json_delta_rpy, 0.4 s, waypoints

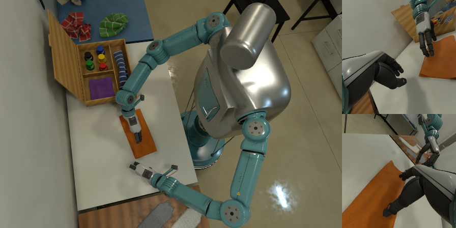R 474 26 50, 0 0 -100, -13 99 0, 96, tips 15 -12 123, 21 106 124, 4 106 125. L 493 221 82, 18 -33 -93, -77 53 -34, 17, tips 15 -31 124, 21 -62 125, 4 -62 125. Base. Camera 531 404 1275, -20 -33 -92, -96 23 12

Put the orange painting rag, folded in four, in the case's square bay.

{"right": {"position": {"x": -5.3, "y": 5.1, "z": -35.5}, "rotation": {"roll": 2.0, "pitch": 0.2, "yaw": 2.5}, "thumb": {"thumb_x": -0.4, "thumb_y": 0.0, "thumb_z": -0.2}, "index": {"index_x": -0.1, "index_y": 0.0, "index_z": 0.2}, "middle": {"middle_x": 0.1, "middle_y": -0.6, "middle_z": -0.1}}, "left": {"position": {"x": 0.0, "y": 0.0, "z": 0.9}, "thumb": {"thumb_x": -0.1, "thumb_y": -0.1, "thumb_z": 0.0}, "index": {"index_x": 0.1, "index_y": -0.7, "index_z": -0.4}, "middle": {"middle_x": -0.2, "middle_y": -0.4, "middle_z": 0.0}}, "base": {"forward": 0.0, "left": 0.1, "turn_left": 0.0}}
